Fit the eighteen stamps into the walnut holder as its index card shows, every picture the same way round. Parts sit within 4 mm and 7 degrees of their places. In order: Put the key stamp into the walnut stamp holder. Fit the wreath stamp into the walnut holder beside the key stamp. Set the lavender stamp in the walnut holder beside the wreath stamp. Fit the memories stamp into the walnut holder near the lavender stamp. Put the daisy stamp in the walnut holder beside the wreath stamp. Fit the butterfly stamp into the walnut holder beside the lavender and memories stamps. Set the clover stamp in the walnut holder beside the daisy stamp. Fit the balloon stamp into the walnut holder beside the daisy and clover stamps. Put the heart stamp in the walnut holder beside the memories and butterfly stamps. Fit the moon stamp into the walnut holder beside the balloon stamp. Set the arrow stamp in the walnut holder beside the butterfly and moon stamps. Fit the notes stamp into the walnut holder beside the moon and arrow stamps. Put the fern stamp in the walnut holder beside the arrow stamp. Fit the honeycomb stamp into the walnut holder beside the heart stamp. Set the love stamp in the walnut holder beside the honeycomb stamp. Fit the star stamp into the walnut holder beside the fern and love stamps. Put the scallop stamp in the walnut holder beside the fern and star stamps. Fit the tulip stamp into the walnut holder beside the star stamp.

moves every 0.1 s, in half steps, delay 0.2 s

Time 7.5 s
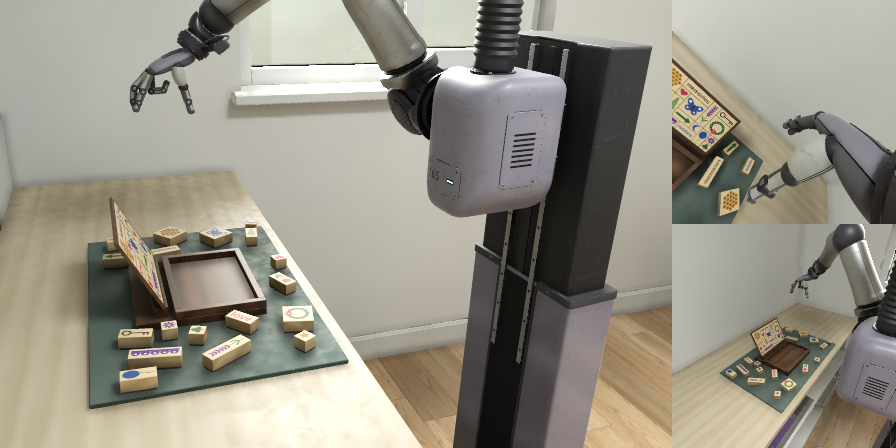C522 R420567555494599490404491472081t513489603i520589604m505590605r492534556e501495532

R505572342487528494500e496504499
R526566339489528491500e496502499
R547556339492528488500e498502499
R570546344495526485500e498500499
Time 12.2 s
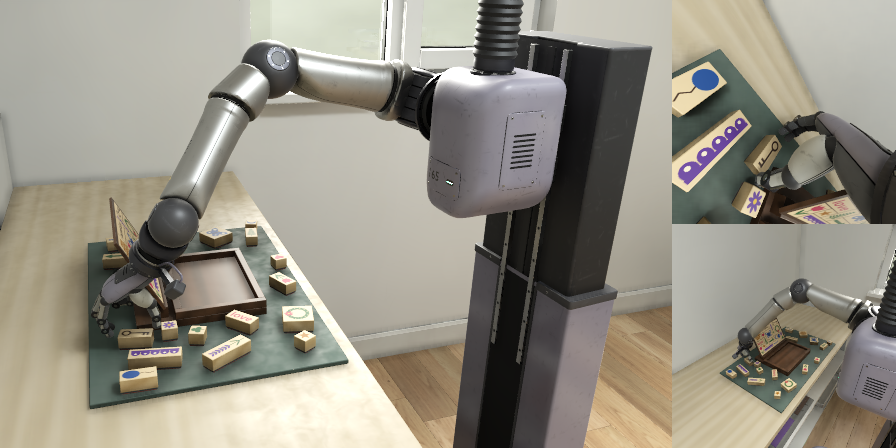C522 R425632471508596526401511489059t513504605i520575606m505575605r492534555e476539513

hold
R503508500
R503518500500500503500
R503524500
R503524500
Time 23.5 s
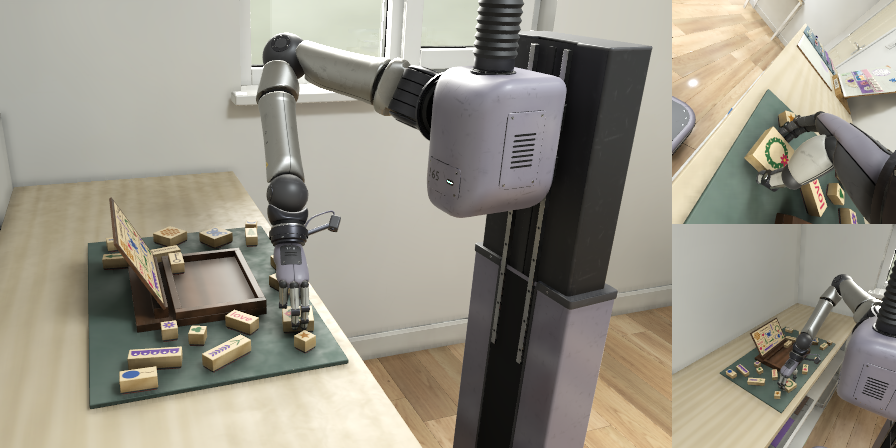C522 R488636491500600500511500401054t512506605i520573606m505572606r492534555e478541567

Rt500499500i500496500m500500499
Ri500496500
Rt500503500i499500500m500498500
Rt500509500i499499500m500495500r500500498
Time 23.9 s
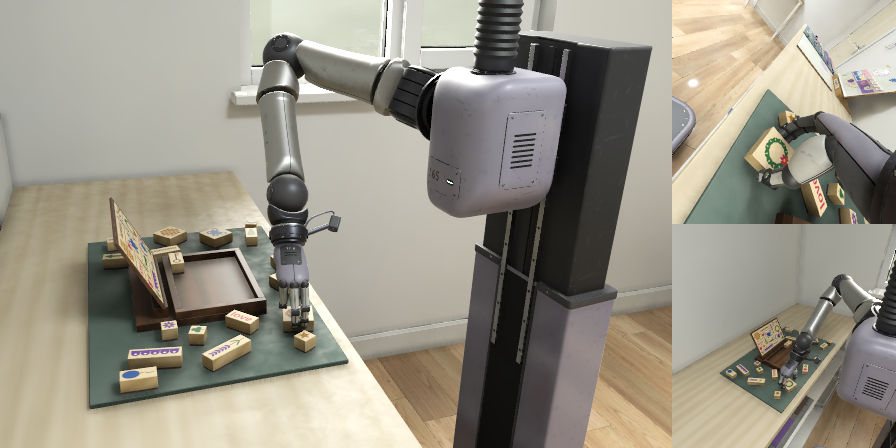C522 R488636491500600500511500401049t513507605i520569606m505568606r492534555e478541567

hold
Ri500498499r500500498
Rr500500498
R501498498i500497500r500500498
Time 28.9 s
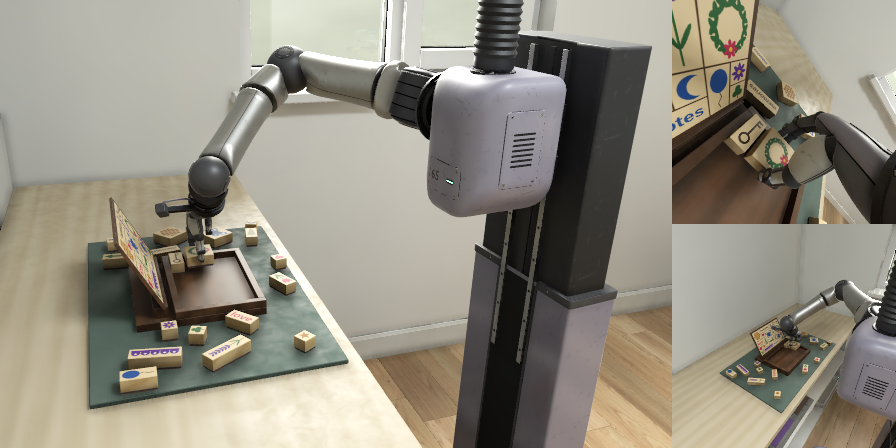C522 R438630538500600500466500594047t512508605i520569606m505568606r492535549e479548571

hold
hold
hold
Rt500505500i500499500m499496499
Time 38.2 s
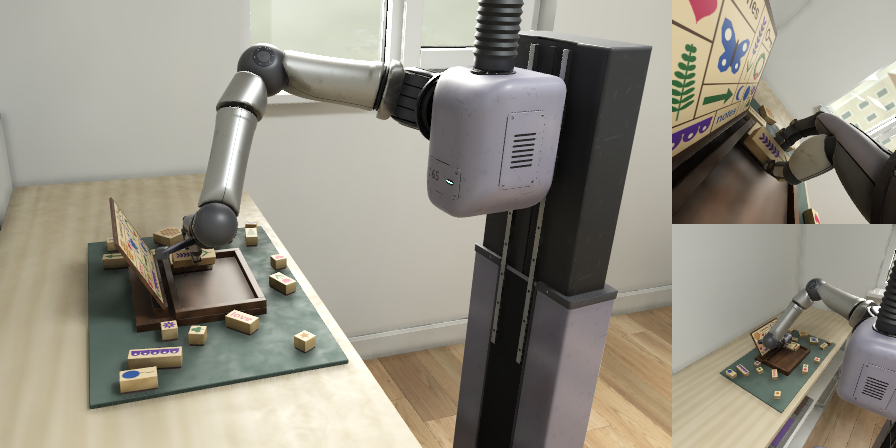C522 R438626526486590542467456583022t513520604i520555605m505554605r492535549e471543537

R501520498e498518499
R500514500
R498506499
R498502499
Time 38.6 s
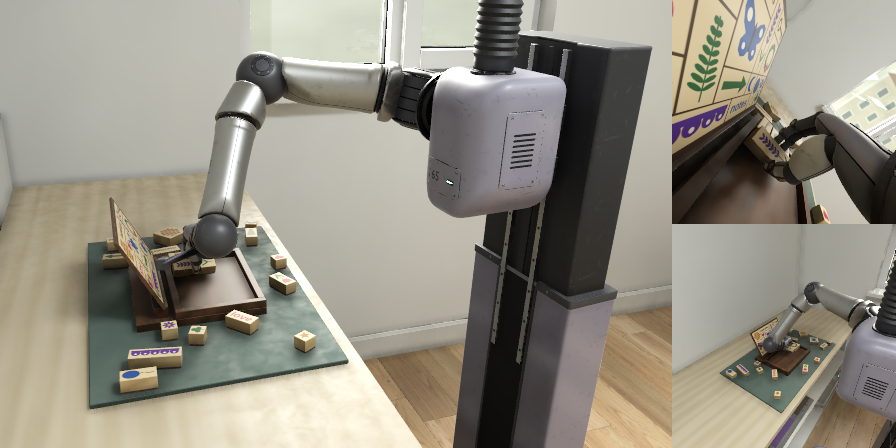C522 R438630526486590542467456583022t513520604i520555605m505554605r492535549e470546535

hold
hold
hold
Rt500503500i500499500m500498499
Rt501500500i500500501m500499500
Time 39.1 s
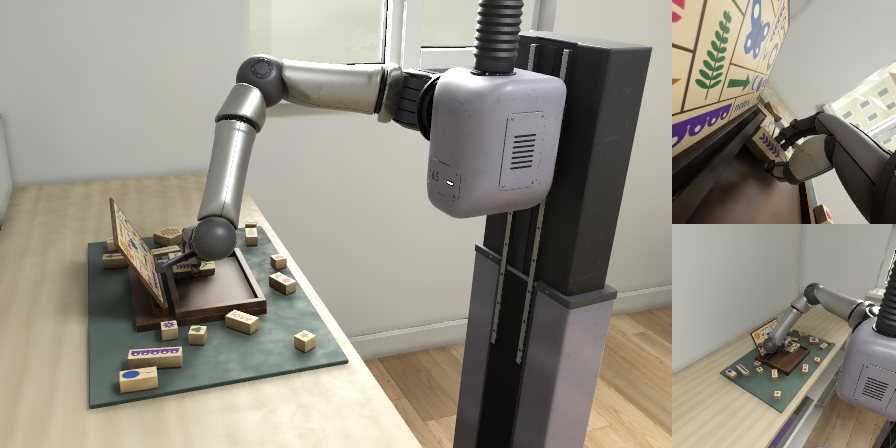C522 R438631526486590542467456583022t513520604i520555605m505554605r492535549e470548535

Rt500499500i500502500m500502500
Rt500498500i500503500m500503500
Rt500496500i500504500m500504500
Ri500504500m500504500
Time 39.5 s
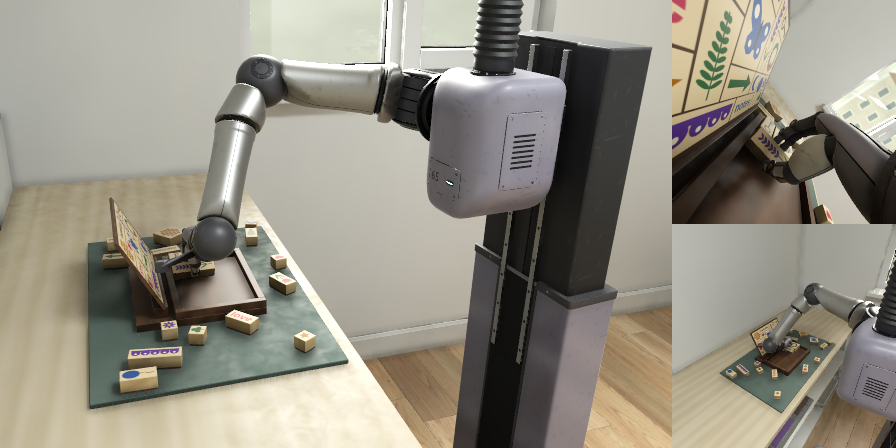C522 R438631526486590542467456583024t513519604i520555606m505555605r492535549e470548535

Rt500499500m500504500r500500501
Ri500502500m500504500r500499502
Ri500502500r500499504
Rr500499504
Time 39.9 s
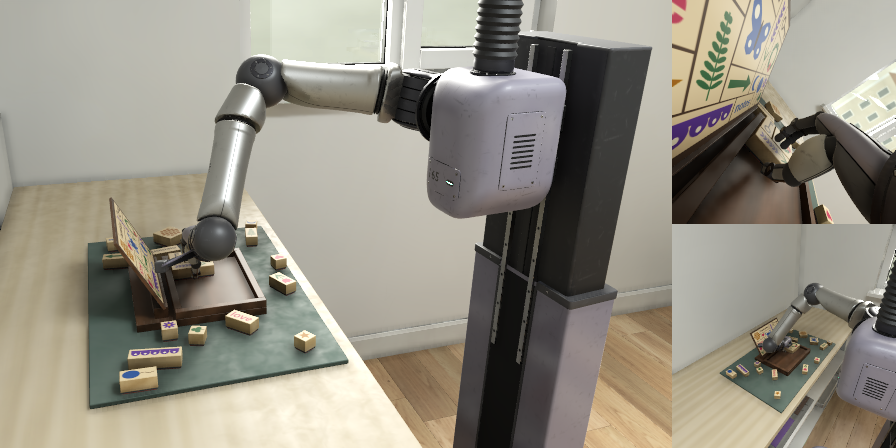C522 R438631526486590542467456583031t513516604i520560605m505559605r492535549e470548535

R501492498r500499504
R501480498
R499466504497498500500
R494456513491496498500
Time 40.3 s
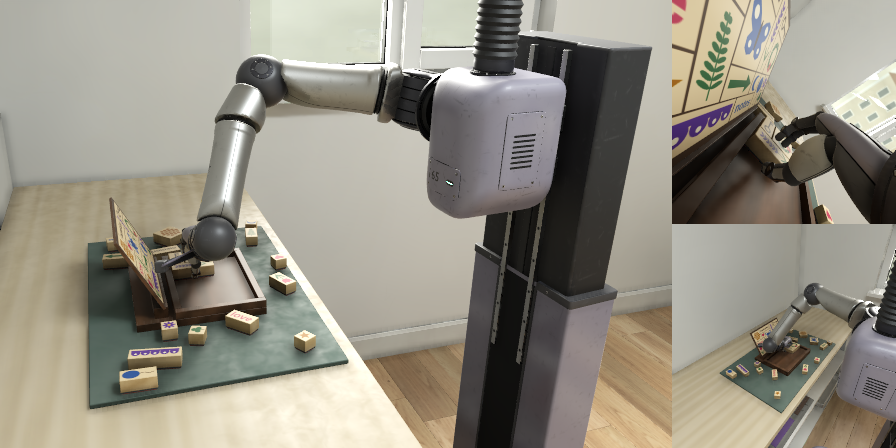C522 R438631526486590542467456583033t513517604i520562605m505562605r492534554e470547535

R481460531482494493500t499499500i500501500m500501500
R468474552472490489500e516468594
R456490568463486484500i500501500e525478615
R450502578459486483500e534490622
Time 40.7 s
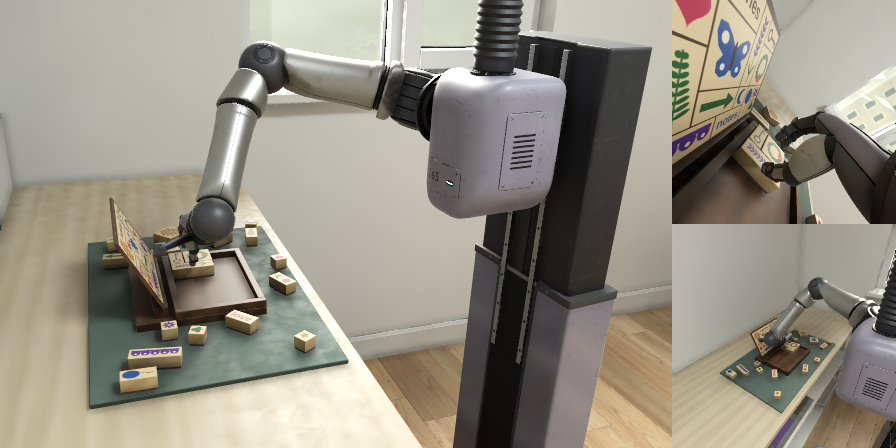C522 R436625528486592537464461585033t513516604i520562605m505562605r492533555e471541541

R446508580458486482500e539502614
R444510579459488483500e539512598
R447514570463490484500e533518574
R456522560471494485500e522524548
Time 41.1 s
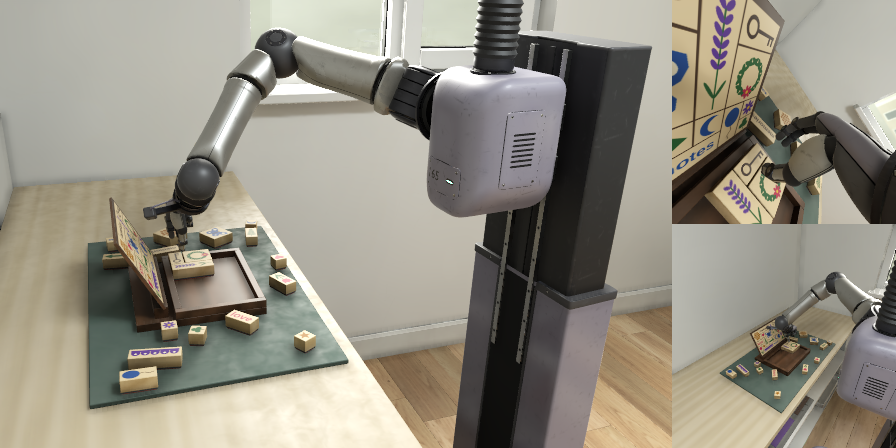C522 R427625540495599513455486588035t512516604i520563605m505563605r492533555e476539562

R469526542479496490500
R483526522488498495500
R493518508496498499500
R499508502
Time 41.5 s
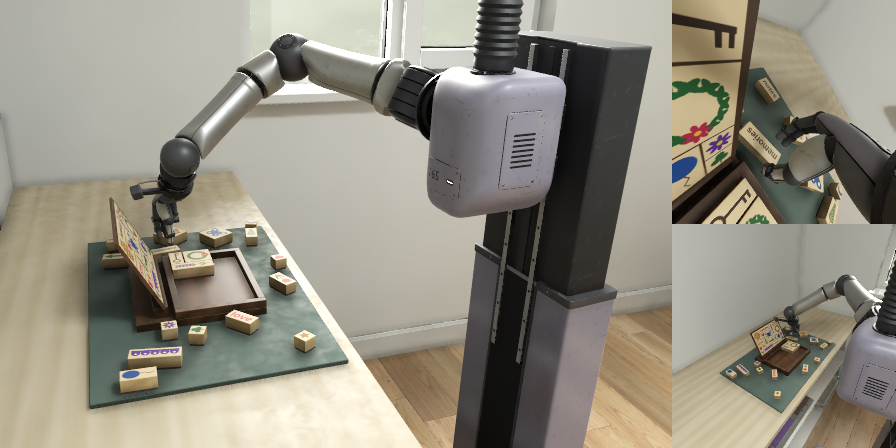C522 R419628551504600493450508586035t512516604i520563605m505563605r492533555e481542572

hold
R503500500500500500500
hold
R501498498
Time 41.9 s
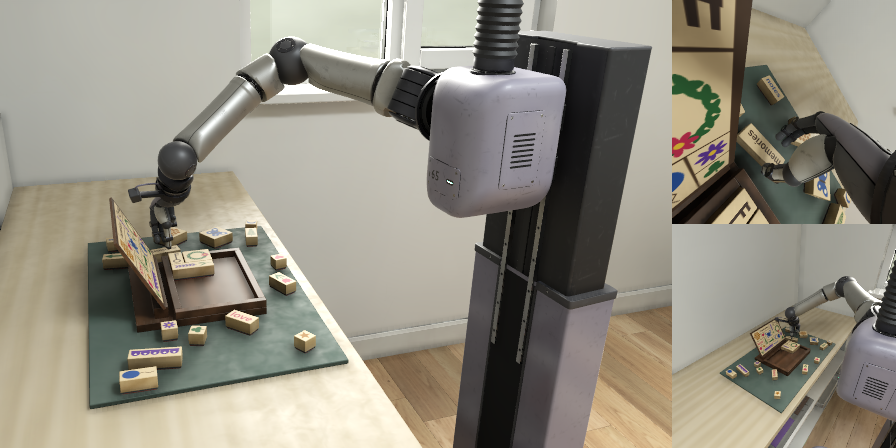C522 R418631552505599491449510586035t512516604i520563605m505563605r492533555e481544572

hold
R501502498
R501512498
R501520498
R501524498
R501520498
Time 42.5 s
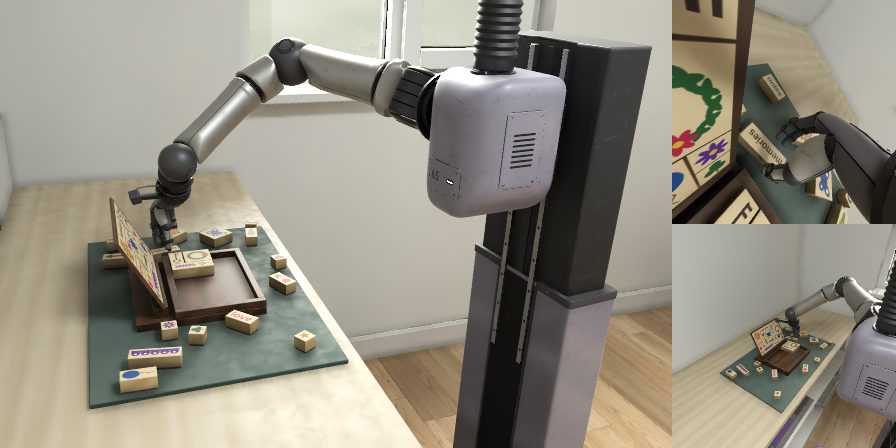C522 R418633552505599491450511586035t512516604i520563605m505563605r492533555e480544572

R501512498
Rt500505500i500495500m500495500
hold
Rt500505500i500495500m500495500
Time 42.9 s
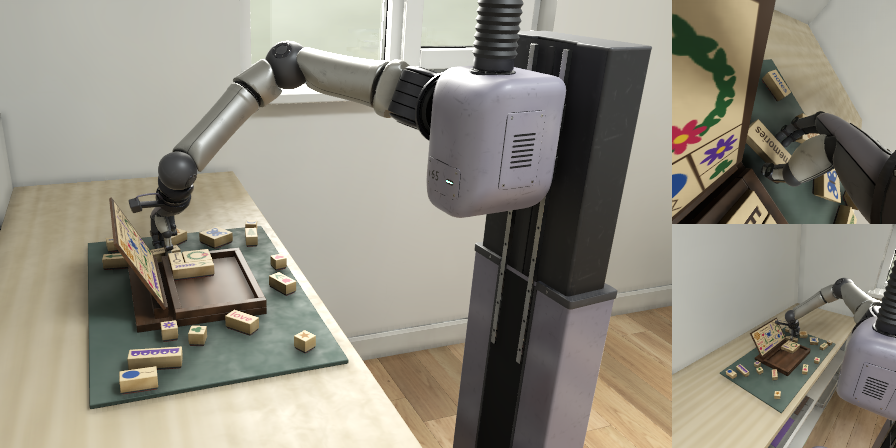C522 R418636552505599491450511586035t512516604i520563605m505563605r492533555e479545570

Rt500504500i500495500m500495500
Rt500504500i500495500m500495500
Rt500499500i500495500m500495500
Rt500504499i500499499m500499499
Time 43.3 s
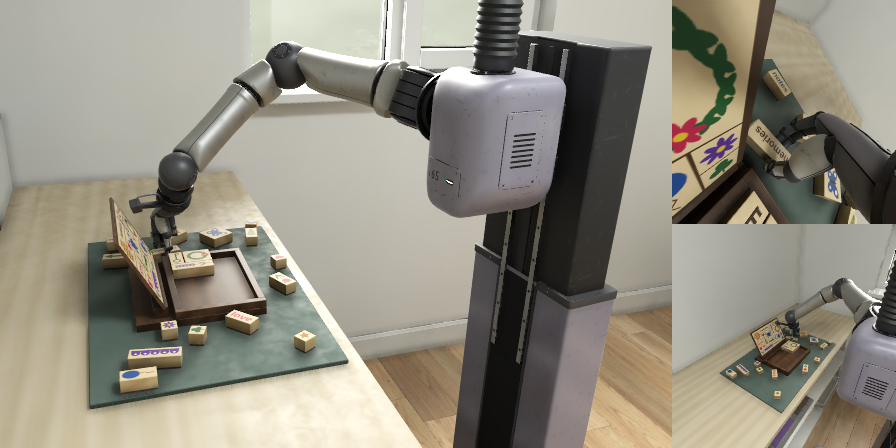C522 R418636552505599491450510586023t512521605i520557605m505557606r492533555e479545570

Rt501508498i500498499m500498498r500500498
Rm500499499
Rt501508498i499497499m500497499r500500497
R501490498m500496499
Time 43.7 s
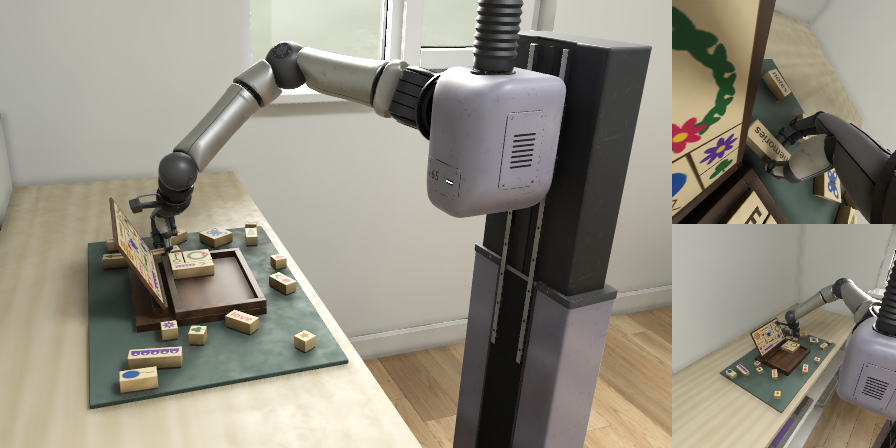C522 R418636552505599491450511586022t513521604i520556605m506556605r492533554e479545570

R501476498i499496499r500500498
R506458500500494500500r500500498
R513440501500486500500
R524436503500470500500e542484558
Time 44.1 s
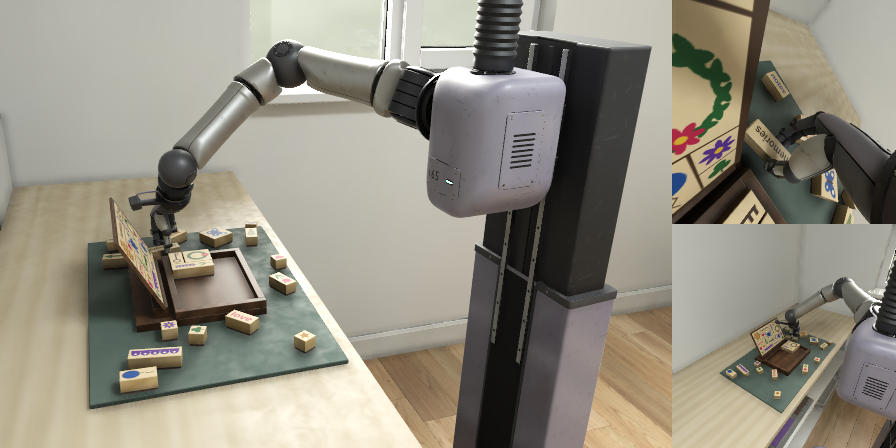C522 R418634552505599491449511586022t513522604i520556605m506556605r492533552e480545570

R538446502500452500500t500507499r500501499e557498574
R545462500500436500500e569518585
R546476495500426500500
R540484490500422500500r500501499
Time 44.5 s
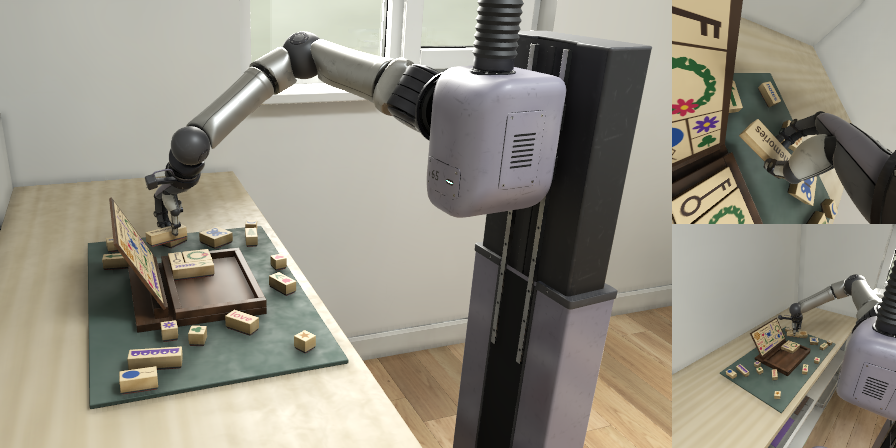C522 R423624553507599492432511573022t513522604i520556605m506556605r492534550e486542580

R533490484500420500500
R524492479500420500500
R517494475500420500500
R514496472502418501500
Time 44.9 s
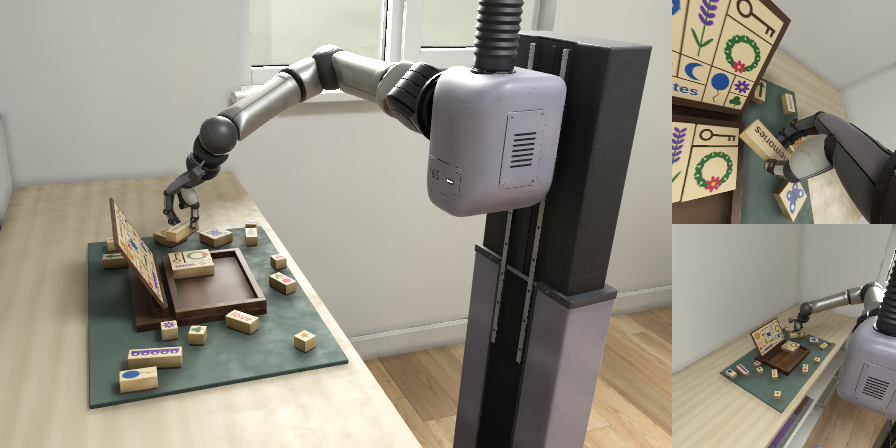C522 R430621551510599496406511533022t512522604i520556605m506556605r492535549e499549593

R508498470502418501500
R506498468500418500500
R506498468500420500500
R506498468500420500500
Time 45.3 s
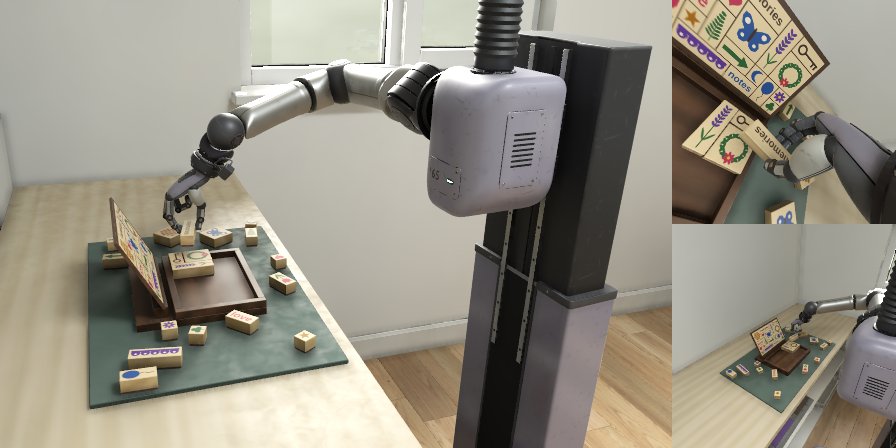C522 R432621546510599502402511483022t512522604i520556605m506556605r492535549e506557597

R506498468502420501500
R505498467500418500500
R505498467500418500500
R505496467499418502500
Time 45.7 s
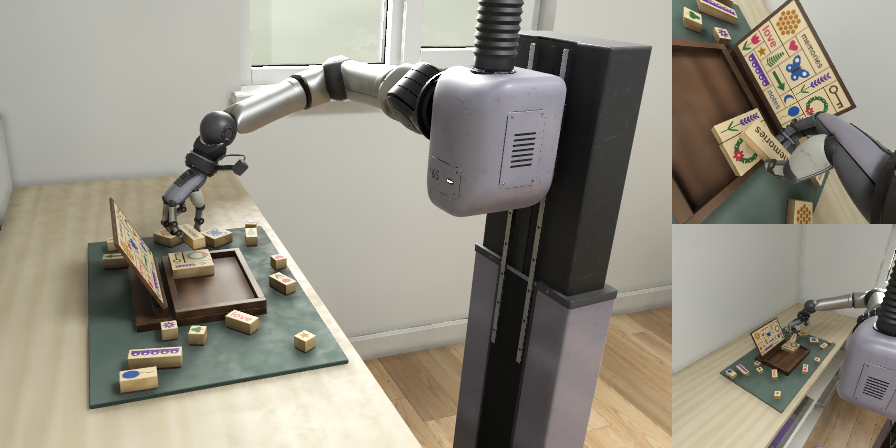C522 R433621541509599507422511438022t512522604i520556605m506556605r492535549e504555596

R508498467499418502500
R508498467500418500500
R508498467500418500500
R506498466500420500500
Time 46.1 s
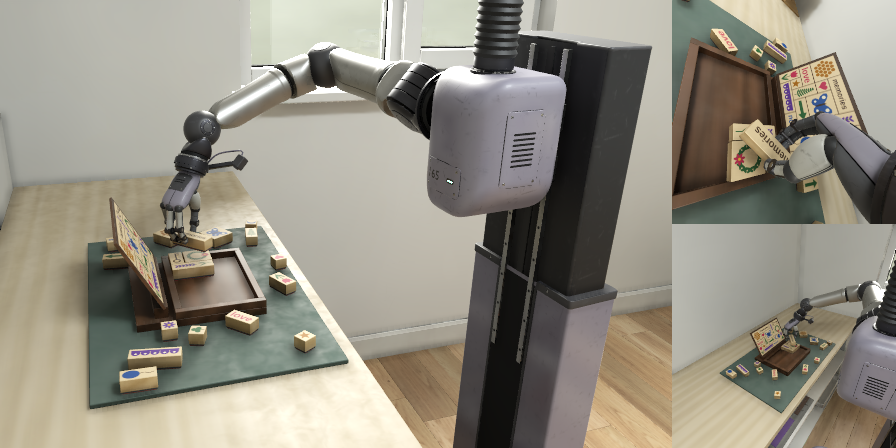C522 R433621536504599510462511408022t512522604i520556605m506556605r492535549e497548591

R508496467499420502500
R508496467499418502500
R508498467500418500500
R508498467500418500500
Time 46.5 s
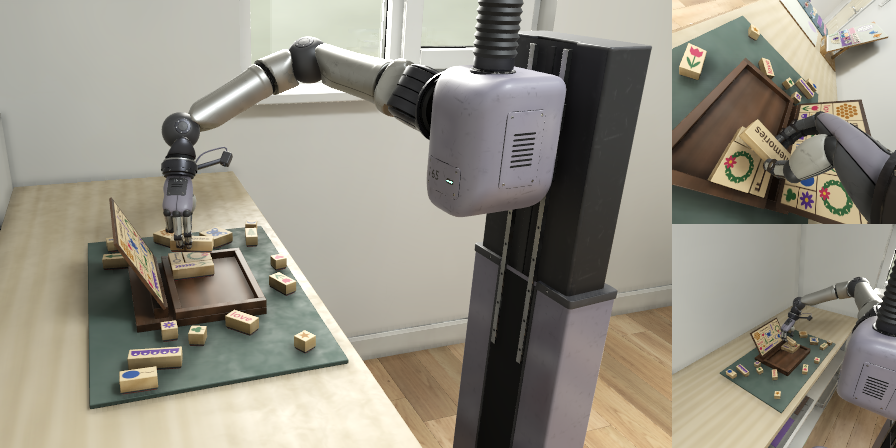C522 R434621530499599511510511401022t512522604i520556605m506556605r492535549e489544583

R506498468500420500500e459506440
R508498470500420500500e466508444
R508498470500420500500
R508498470500420500500
